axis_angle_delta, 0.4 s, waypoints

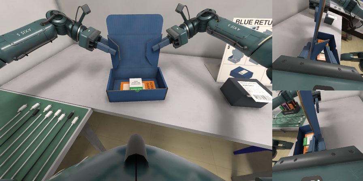R 570 -83 178, -8 89 -45, 100 8 -2, 7. L 548 95 178, 0 -89 -46, -100 -1 3, 46. Base. Head 0 45. Camera 111 0 365, 71 0 -71, 0 -100 0

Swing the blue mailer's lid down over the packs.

right position: -0.4 0.1 0.0; rotation: -0.01 -1.00 0.00 2.0; gripper: 0.0
left position: -0.6 3.7 0.4; rotation: 0.46 0.03 0.89 0.5; gripper: 5.2
base: 0.0 0.0 0.0
